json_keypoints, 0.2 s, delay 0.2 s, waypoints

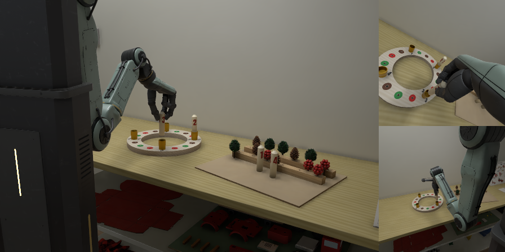R 523 -77 160, 3 -2 -100, 83 -55 3, 11, tips 20 40 148, 30 68 149, 8 72 150, -13 52 67. Base. Camera -813 -559 506, 93 26 -26, 27 -96 1
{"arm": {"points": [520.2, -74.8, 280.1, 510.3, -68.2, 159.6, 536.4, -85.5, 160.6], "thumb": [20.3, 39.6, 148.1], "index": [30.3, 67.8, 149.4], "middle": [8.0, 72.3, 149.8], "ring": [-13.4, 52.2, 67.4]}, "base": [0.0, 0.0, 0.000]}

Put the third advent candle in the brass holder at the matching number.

{"arm": {"points": [522.7, -74.0, 265.4, 517.5, -70.4, 145.1, 534.2, -81.4, 145.8], "thumb": [21.2, 58.1, 142.1], "index": [29.3, 60.7, 146.9], "middle": [7.9, 61.7, 145.3], "ring": [-13.4, 51.6, 67.3]}, "base": [0.1, 0.0, -0.001]}
